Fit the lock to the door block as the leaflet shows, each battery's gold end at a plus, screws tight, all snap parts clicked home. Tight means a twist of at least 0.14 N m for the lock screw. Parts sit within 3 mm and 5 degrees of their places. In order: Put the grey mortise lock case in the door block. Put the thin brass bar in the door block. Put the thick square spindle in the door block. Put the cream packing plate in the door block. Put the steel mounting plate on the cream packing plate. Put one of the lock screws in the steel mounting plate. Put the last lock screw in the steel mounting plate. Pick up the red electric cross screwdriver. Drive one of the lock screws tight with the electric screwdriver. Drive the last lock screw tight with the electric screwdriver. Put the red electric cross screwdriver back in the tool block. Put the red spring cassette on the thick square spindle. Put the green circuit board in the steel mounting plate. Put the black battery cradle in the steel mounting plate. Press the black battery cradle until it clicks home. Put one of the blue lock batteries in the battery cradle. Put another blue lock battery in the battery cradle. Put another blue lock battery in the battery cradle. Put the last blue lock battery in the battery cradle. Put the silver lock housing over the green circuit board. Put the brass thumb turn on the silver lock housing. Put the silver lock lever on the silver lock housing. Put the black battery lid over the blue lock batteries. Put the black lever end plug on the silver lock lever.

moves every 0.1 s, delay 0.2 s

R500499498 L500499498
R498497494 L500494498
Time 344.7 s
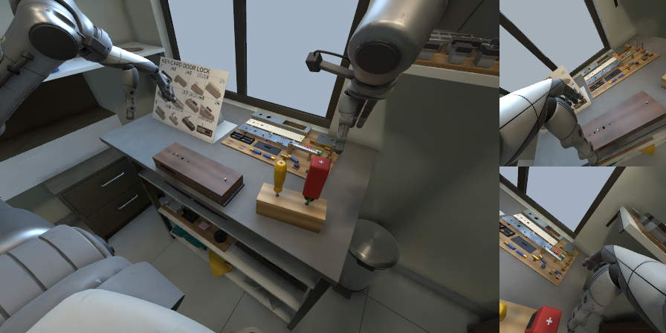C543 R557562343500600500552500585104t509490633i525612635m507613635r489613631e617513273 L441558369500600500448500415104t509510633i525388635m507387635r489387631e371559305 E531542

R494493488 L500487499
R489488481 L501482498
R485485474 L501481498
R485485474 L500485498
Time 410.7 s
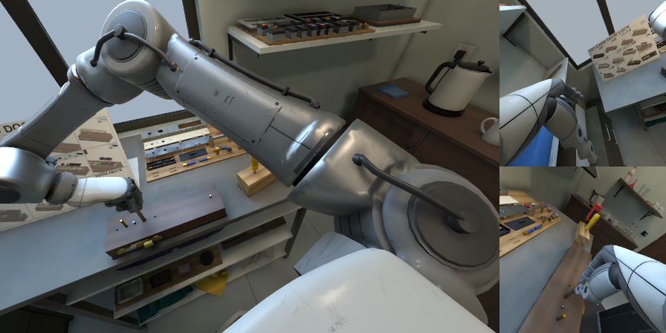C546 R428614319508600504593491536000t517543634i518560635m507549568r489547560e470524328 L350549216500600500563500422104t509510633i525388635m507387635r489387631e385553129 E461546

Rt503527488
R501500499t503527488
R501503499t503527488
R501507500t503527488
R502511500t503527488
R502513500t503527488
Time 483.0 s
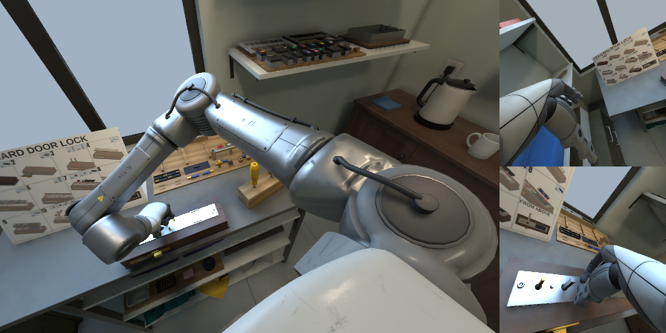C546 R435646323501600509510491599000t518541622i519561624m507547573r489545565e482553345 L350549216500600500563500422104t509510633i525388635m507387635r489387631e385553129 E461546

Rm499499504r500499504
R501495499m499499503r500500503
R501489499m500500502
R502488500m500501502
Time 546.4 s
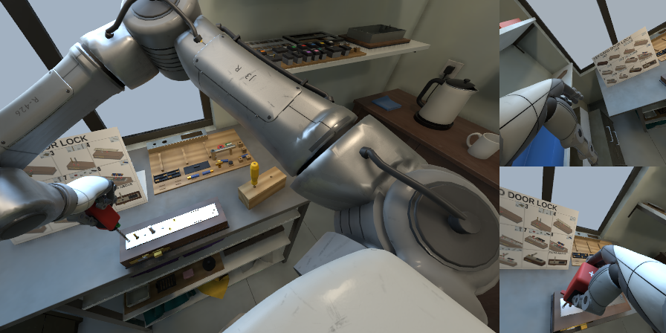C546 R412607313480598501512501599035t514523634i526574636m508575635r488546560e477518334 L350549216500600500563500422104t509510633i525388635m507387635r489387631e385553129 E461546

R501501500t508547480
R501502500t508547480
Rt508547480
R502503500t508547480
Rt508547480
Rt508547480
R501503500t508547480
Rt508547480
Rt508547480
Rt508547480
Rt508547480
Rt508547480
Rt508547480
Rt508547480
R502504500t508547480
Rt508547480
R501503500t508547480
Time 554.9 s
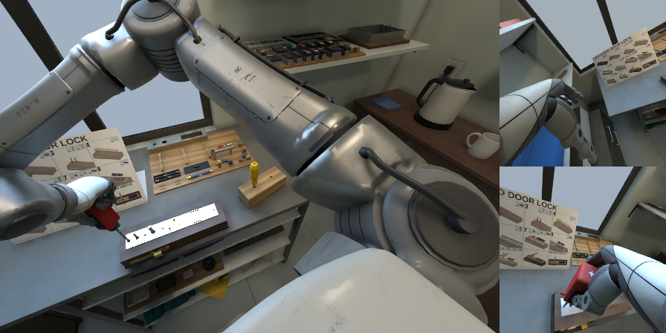C546 R412607313480598501512501599035t514523634i526574635m509575635r488546560e477518334 L350549216500600500563500422104t509510633i525388635m507387635r489387631e385553130 E461546

Rt512548480
Rt512548479
Rt512548479
R502504501t512548479
Rt513548479
Rt513548479
Rt513548479
Rt513548479
R501503500t513548479
Rt513548479
Rt513548479
Rt513548479
Rt513548479
Rt513548479
Rt513548479
R502504500t513548479
Rt513548479
Rt513548479
Rt513548479
Rt514548479
Rt514548479
R501503501t514548479
Rt514548479
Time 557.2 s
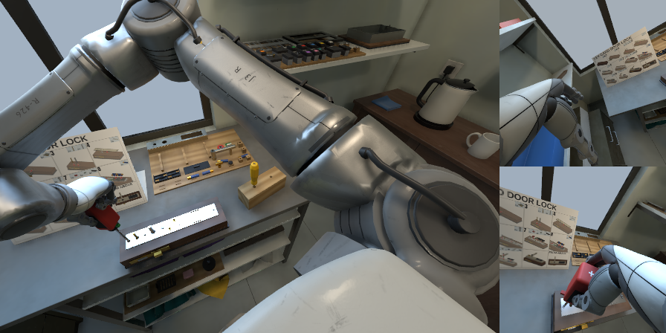C546 R412607313480598501513501599035t514523634i526574635m509575635r488546560e477518334 L350549216500600500563500422104t509510633i525388635m507387635r489387631e385553130 E461546

Rt514548479
R502504500t514548479
Rt514548479
Rt514548479
Rt514548479
Rt514548479
Rt514548479
Rt514548479i496474490
Rt514548479
Rt514548479
Rt514548479m496475489
R501503500t515548479
Rt515548479
Rt515548479m500476490
R502504500t515548479
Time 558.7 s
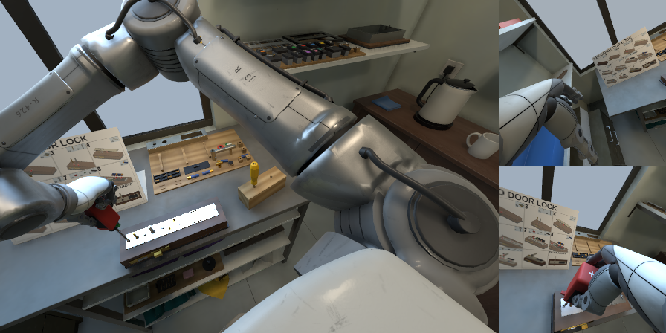C546 R412607313480598502512501599035t514523634i526574635m506575635r488546560e477518334 L350549216500600500563500422104t509510633i525388635m507387635r489387631e385553130 E461546

Rt514548479
Rt514548479
Rt514548479
Rt514548479
Rt514548479
Rt515548479
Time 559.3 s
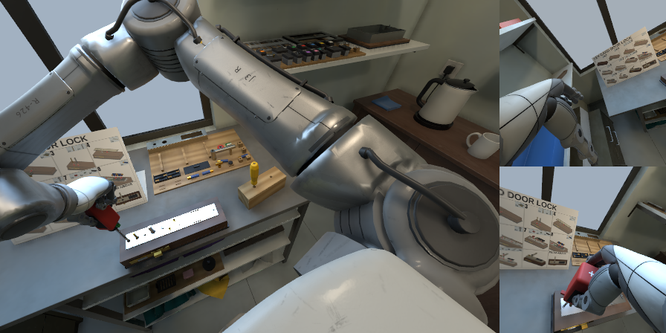C546 R412607313480598502513501599035t514523634i526574635m507575635r488546560e477518334 L350549216500600500563500422104t509510633i525388635m507387635r489387631e385553130 E461546

Rt515548479m497476489
Rt515548479
Rt515548479
Rt515548479m499476490
Rt515548479
Rt514548479
Rt514548479
Rt514548479
Rt514548479
R501502501500501500500t514548479
R501500501500500500500t514548479
R502499501500498500500t514548479
R502498500500498500500t514548479
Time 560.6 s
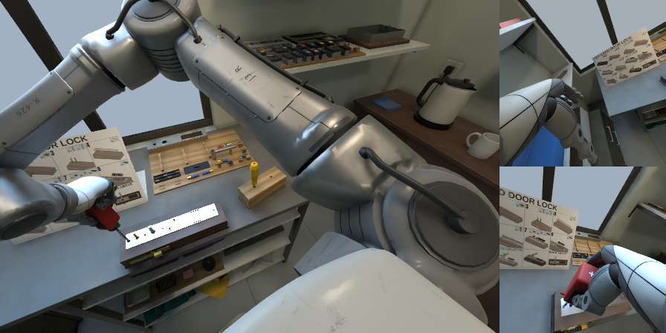C546 R412607313480598501511501599035t514523634i525574635m507575635r488546560e477518334 L350549216500600500563500422104t509510633i525388635m507387635r489387631e385553130 E461546

R502497500500498500500t514548479
R501497500500498500500t514548479
R501496500t514548479
R502495500500499501500t514548479
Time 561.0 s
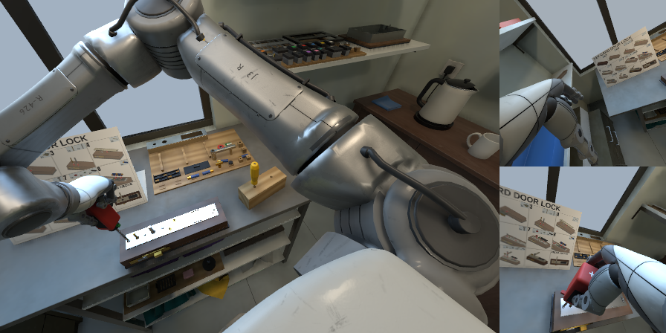C546 R412607312480598500507501600035t514523634i525574635m506575635r488546560e479517335 L350549216500600500563500422104t509510633i525388635m507387635r489387631e385553129 E461546

R502495500500498501500t514548479
R502494500500498500500t514548479
R502493499500498500500t514548479
R502492499t514548479
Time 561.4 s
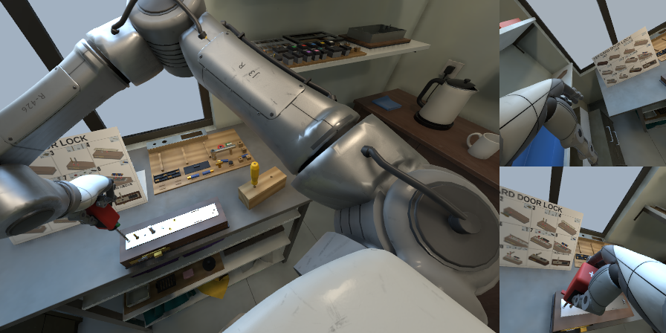C546 R412606313480598500504501600035t514523634i525574635m506575635r488546560e480516335 L350549216500600500563500422104t509510633i525388635m507387635r489387631e385553129 E461546

R502493500500499500500t514548479
Rt514548479
Rt513548479
Rt513548479
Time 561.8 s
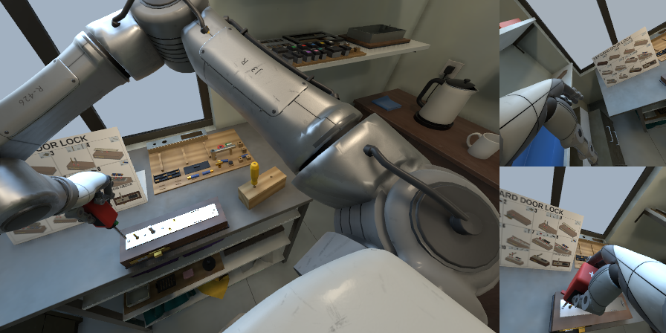C546 R412604313480598499503501600035t514523634i525574635m506575635r488546560e480515336 L350549216500600500563500422104t509510633i525388635m507387635r489387631e385553129 E461546

Rt513548479
Rt513548479
Rt513548479
R501499500500504500500t513548479
R500500500500508500500t513548479
R501501500500506500500t513548479
R501502500t513548479
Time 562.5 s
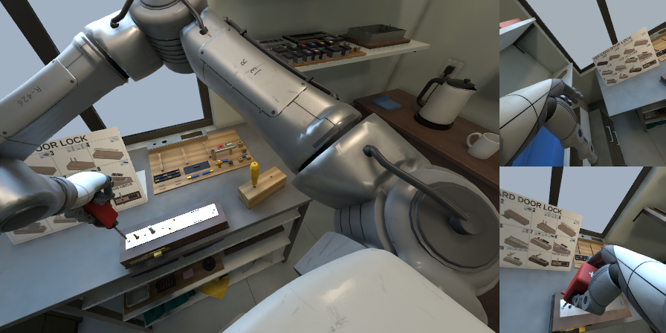C546 R412604313480598500508501600035t514523634i525574635m506575635r488546560e479516335 L350549216500600500563500422104t509510633i525388635m507387635r489387631e385553129 E461546

R502503500t513548479
R502503500t513548479
R502502499t512548479
R501502499t512548479
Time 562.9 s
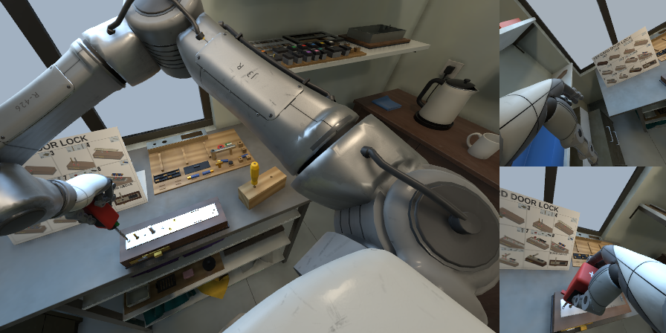C546 R412606313480598501510501599035t514523634i525574635m506575635r488546560e478517334 L350549216500600500563500422104t509510633i525388635m507387635r489387631e385553129 E461546

Rt512548479
Rt512548479
Rt512548479
Rt512548479
Rt512548479
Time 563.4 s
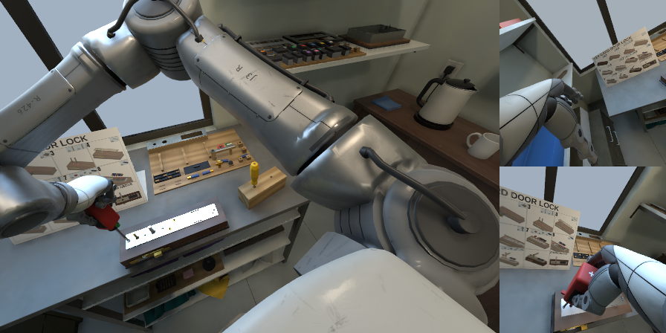C546 R411607313480598501510501599035t514523634i525574635m506575635r488546560e478518334 L350549216500600500563500422104t509510633i525388635m507387635r489387631e385553129 E461546

R502501500t512548479
R502502500t512548479
Rt512548479
Rt512548479
R501503500500501500500t511548479
Rt511548479
Rt511548479
Rt511548480
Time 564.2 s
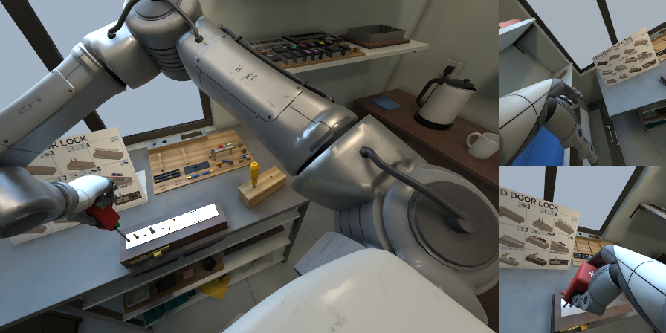C546 R411607313480598501510501599035t514523634i525574635m506575635r488546560e478518335 L350549216500600500563500422104t509510633i525388635m507387635r489387631e385553130 E461546

Rt511548480
Rt511548480
Rt511548479
Rt511548479
R502503500t511548480
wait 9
R501504500
hold
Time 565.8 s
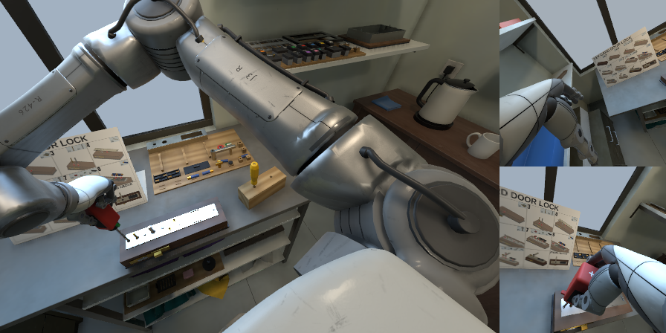C546 R411607313480598501510501599035t514523634i525574635m506575635r488546560e478518335 L350549216500600500563500422104t509510633i525388635m507387635r489387631e385553130 E461546

R501503500
hold
hold
R502503500
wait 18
Rt509547480i497474491m499477490
R501504500
hold
hold
hold
R502503500501501499500
Rt508547480
Rt508547480
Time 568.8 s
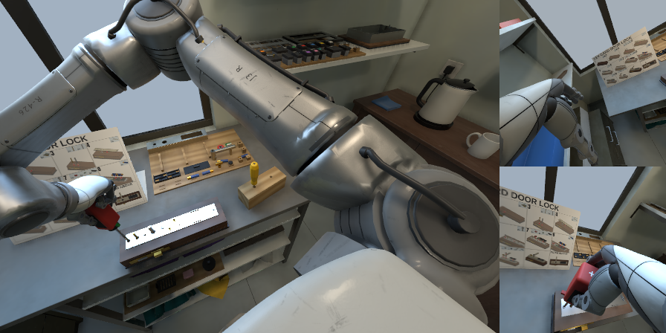C546 R411607313480598501510501599035t514523634i525574635m507575635r488546560e477518335 L350549216500600500563500422104t509510633i525388635m507387635r489387631e385553130 E461546

Rt508547480
Rt508547480
Rt508547480
Rt508547480
Rt508547480
R501503500501500500500t508547480
R501501500501499500500t508547480
R502499500500498500500t508547480
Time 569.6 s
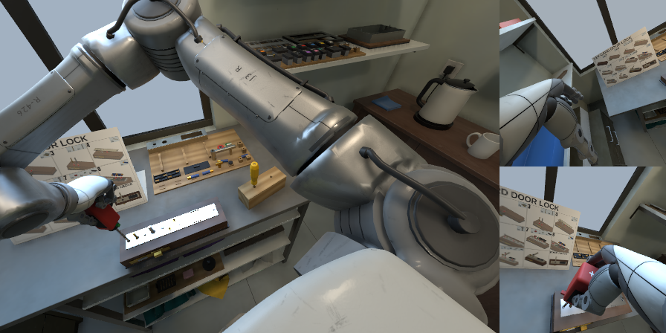C546 R411607313481598501509500600035t514523634i525574635m506575635r488546560e477518334 L350549216500600500563500422104t509510633i525388635m507387635r489387631e385553130 E461546

R502498500500497500500t508547480
R502498500500497500500t508547480
R502497500501498500500t508547480
R501496500501498500500t507547480
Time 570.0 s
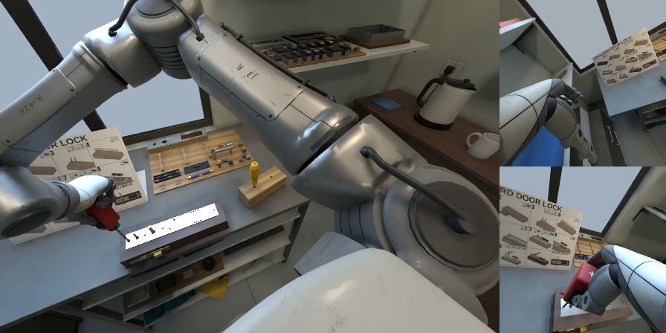C546 R412607312481598500505501600035t514523634i525575636m506575635r488546560e479517335 L350549216500600500563500422104t509510633i525388635m507387635r489387631e385553129 E461546

R501496500500498500500t507547480
R502496500500498500500t507547480
R502496500500498501500t507547480
R502494500500498501500t507547480
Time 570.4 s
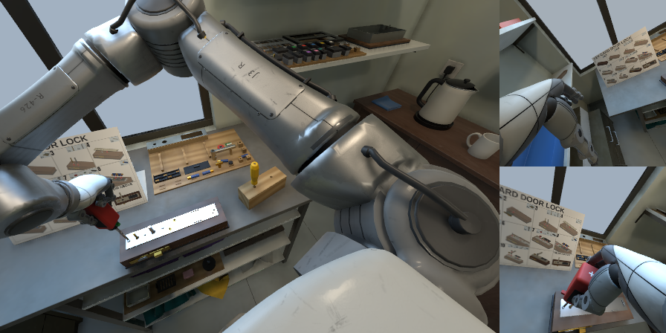C546 R412606313481598500502500600035t514523634i525575636m506575635r488546560e479517335 L350549216500600500563500422104t509510633i525388635m507387635r489387631e385553129 E461546

R502492500500498500500t507547480
R501493500t507547480
Rt507547480
Rt507547480
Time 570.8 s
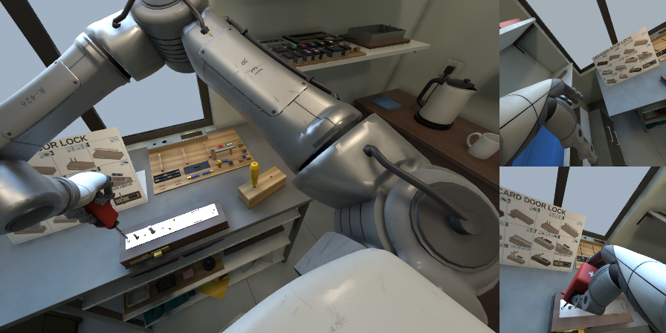C546 R412604313481598499500500600035t514523634i525575636m506575635r488546560e480515336 L350549216500600500563500422104t509510633i525388635m507387635r489387631e385553129 E461546

R502498499t507547480
Rt506547480
Rt506547480
R502497500t506547480
R505489501t506547480
R510480504500501500500t506547480
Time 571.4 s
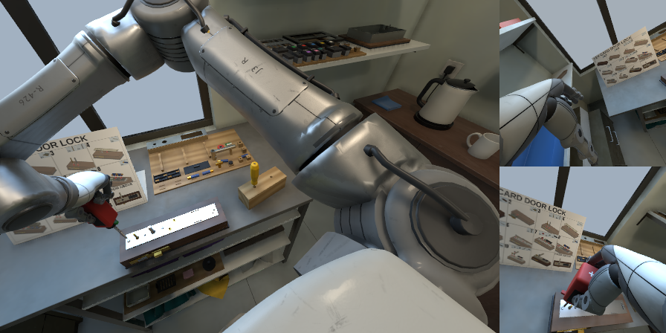C546 R412604313481598499500500600035t514523634i525575636m506575635r488546560e480515335 L350549216500600500563500422104t509510633i525388635m507387635r489387631e385553129 E461546

R525476510500504501500t506547480
R539479516500506501500t506547480
R547489520500506501500t506547480
R547501520500506500500t506547480
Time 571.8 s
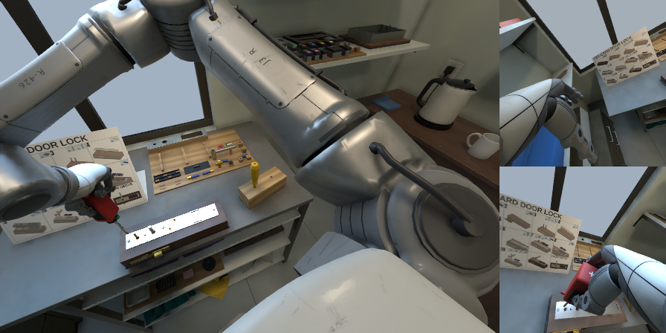C546 R418596316480598500503500600035t514523634i525575636m506575635r488546560e489509340 L350549216501600500563500422104t509510633i525388635m507387635r489387631e385553129 E461546

R535512514500505499500t506547480
R520519508500503499500t505547480
R508518503t505547480
R503512500t505547480
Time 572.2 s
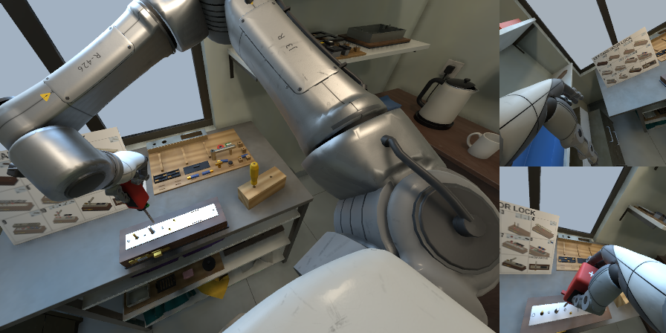C546 R434598322479598502510501599035t514523634i525575636m506575635r488546560e497509346 L350549216500600500563500422104t509510633i525388635m507387635r489387631e384553129 E461546

R502505499t505547480
Rt505547480
R503498500t505547480
Rt505547480
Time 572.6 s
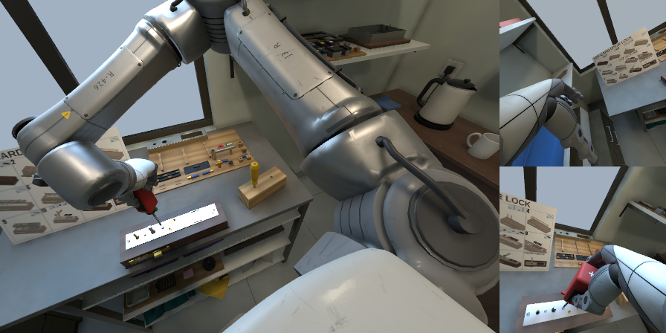C546 R435603323480598502511500599035t514523634i525575636m506575635r488546560e496512347 L350549216500600500563500422104t509510633i525388635m507387635r489387631e385553129 E461546

Rt505547480
R501500500500501500500t505547480
R501501500t505547480
R502502500t504547480
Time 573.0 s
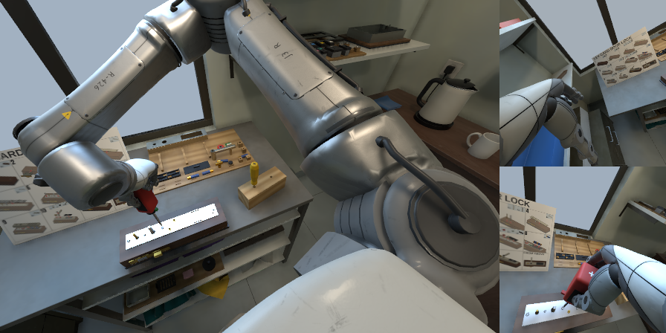C546 R435603323480598502511500599035t514523634i525575636m506575635r488546560e496512347 L350549216500600500563500422104t509510633i525388635m507387635r489387631e385553129 E461546

R502503500t504547480
R502503500t504547480
R501503500t504547480
R501504500t504547480
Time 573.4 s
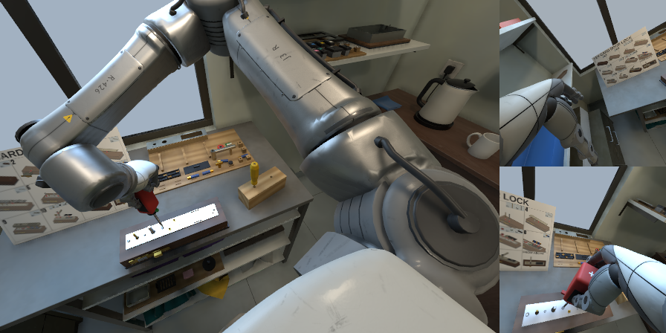C546 R435605323480598502512500599035t514523634i525575636m506575635r488546560e495513347 L350549216500600500563500422104t509510633i525388635m507387635r489387631e385553129 E461546

R502505500t504547480
R502505500t504547481
Rt504547481
Rt504547481m500478491
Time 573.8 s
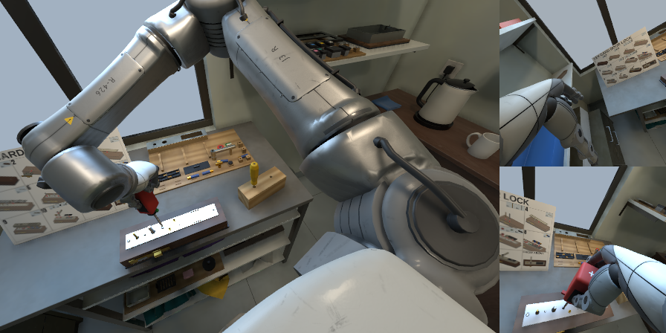C546 R435605323480598502512500599035t514523634i525574636m506575635r488546560e495513347 L350549216500600500563500422104t509510633i525388635m507387635r489387631e385553130 E461546

Rt504547480
Rt503547480
Rt503547480
R501504500t503547481
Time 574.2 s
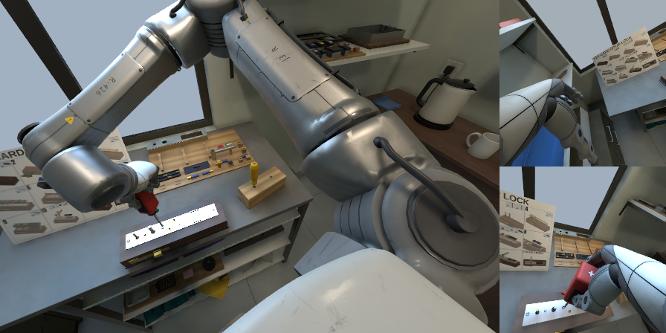C546 R435605323480598502512500599035t514523634i525574636m507575635r488546560e495513347 L350549216500600500563500422104t509510633i525388635m507387635r489387631e385553130 E461546

R501503500t503547481
Rt503547481
Rt503547480
Rt503547480
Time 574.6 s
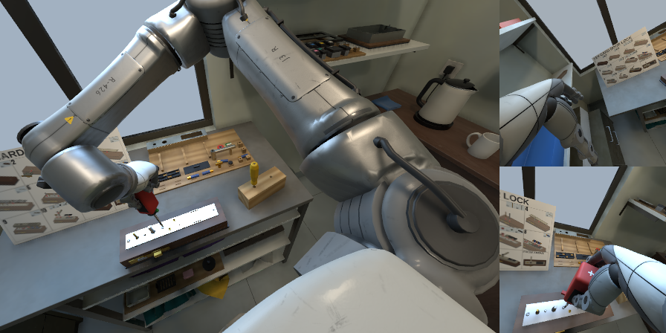C546 R435605323480598502512501599035t514523634i525574636m508575635r488546560e495513347 L350549216500600500563500422104t509510633i525388635m507387635r489387631e385553130 E461546

Rt503547481
Rt503547481
Rt503547481
Rt503547480
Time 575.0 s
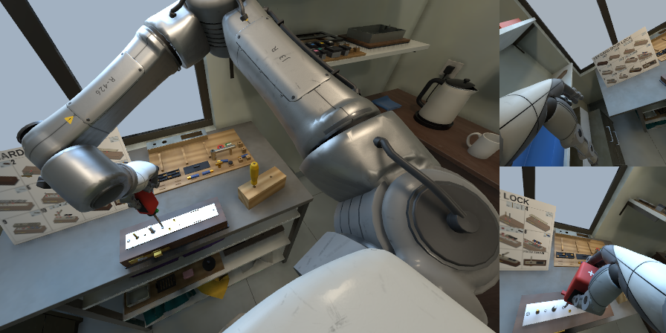C546 R435605323480598502512501599035t514523634i525574636m508575635r488546560e495513347 L350549216500600500563500422104t509510633i525388635m507387635r489387631e385553130 E461546

Rt503547480
R502503500t503547480
Rt503547480
Rt503547480
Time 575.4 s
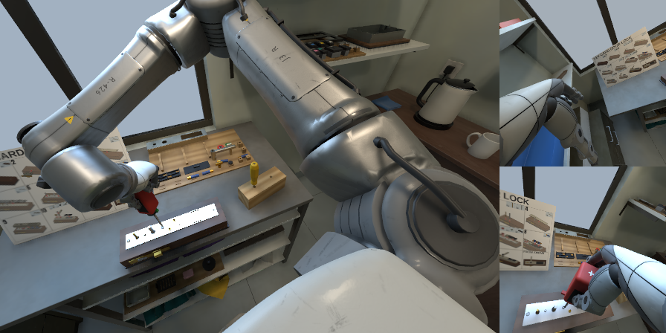C546 R435605323480598502512501599035t514523634i525574636m508575635r488546560e495513347 L350549216500600500563500422104t509510633i525388635m507387635r489387631e385553129 E461546

Rt503547480
Rt503547480
Rt503547480
Rt503547480
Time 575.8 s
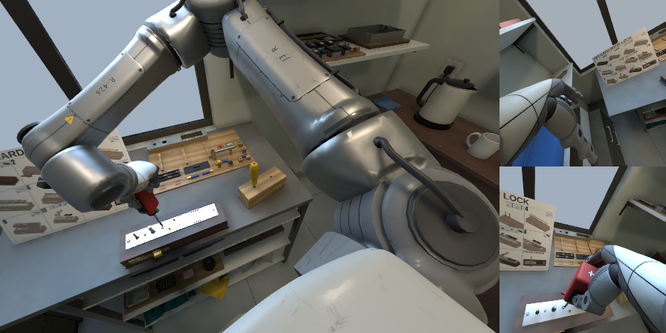C546 R435605323480598502512501599035t514523634i525574636m508575635r488546560e495513347 L350549216500600500563500422104t509510633i525388635m507387635r489387631e385553129 E461546

Rt503547480
Rt503547480
Rt503547480
Rt503547480
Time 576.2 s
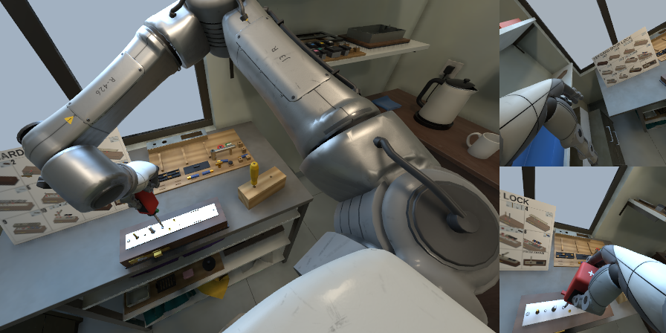C546 R435605323480598502512501599035t514523634i525574636m508575635r488546560e495513347 L350549216500600500563500422104t509510633i525388635m507387635r489387631e385553129 E461546

Rt503547480
R502504501t503547480
Rt503547480
R502503500t503547480
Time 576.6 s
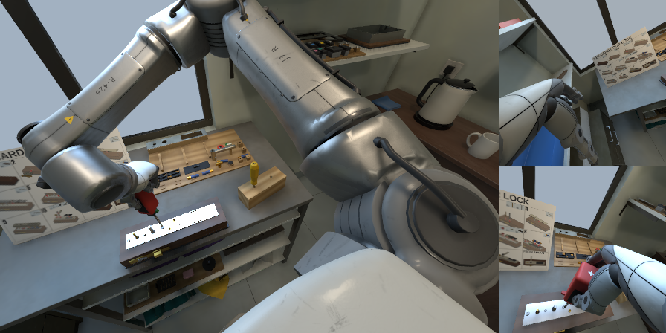C546 R435605323480598502512501599035t514523634i525574636m508575635r488546560e495513347 L350549216500600500563500422104t509510633i525388635m507387635r489387631e385553130 E461546

Rt503547480
Rt503547480
Rt503547480
Rt503547480
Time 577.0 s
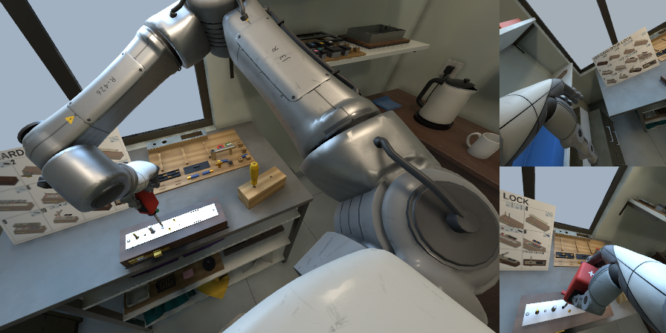C546 R435605323480598502512501599035t514523634i525574636m508575635r488546560e495513347 L350549216500600500563500422104t509510633i525388635m507387635r489387631e385553129 E461546

Rt503547480
Rt503547480
R501504500t503547480
Rt503547480
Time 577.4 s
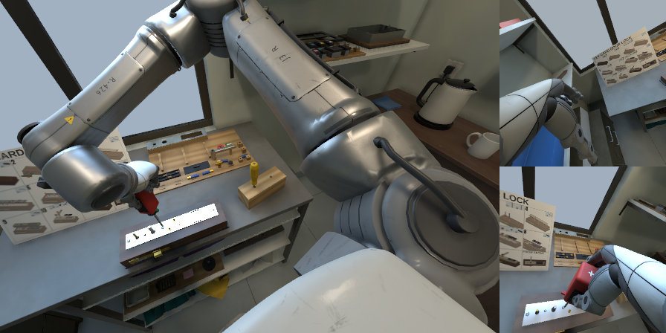C546 R435605323480598502512501599035t514523634i525574636m508575635r488546560e495513347 L350549216500600500563500422104t509510633i525388635m507387635r489387631e385553129 E461546

R502503500t503547480i497474491
Rt503547480
Rt503547480
Rt503547480
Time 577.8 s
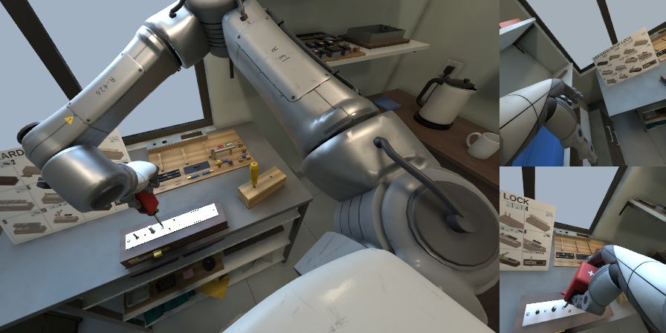C546 R435605323480598502512501599035t514523634i525574636m508575635r488546560e495513347 L350549216500600500563500422104t509510633i525388635m507387635r489387631e385553130 E461546

Rt502547480
Rt502547480
Rt502547480
Rt502547480
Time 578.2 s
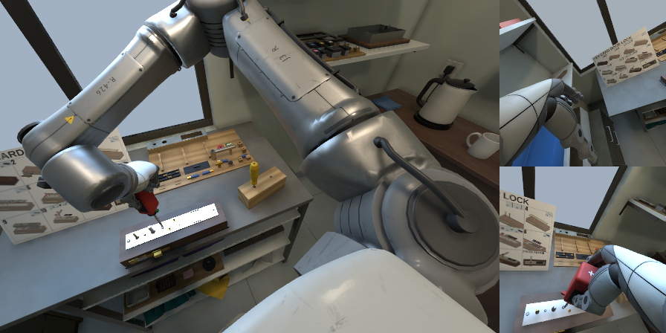C546 R435605323480598502512501599035t514523634i525574636m508575635r488546560e495513347 L350549216500600500563500422104t509510633i525388635m507387635r489387631e385553130 E461546

Rt502547480
R501504500t502547480
Rt502547480
Rt502547480
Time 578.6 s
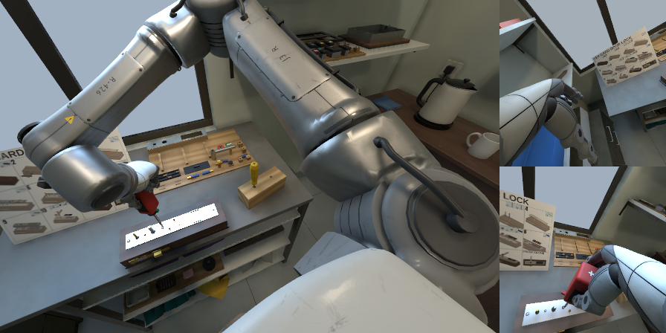C546 R435605323480598502512501599035t514523634i525574636m508575635r488546560e495513347 L350549216500600500563500422104t509510633i525388635m507387635r489387631e385553130 E461546

Rt502547480
Rt502547480
Rt502547480
Rt502547480
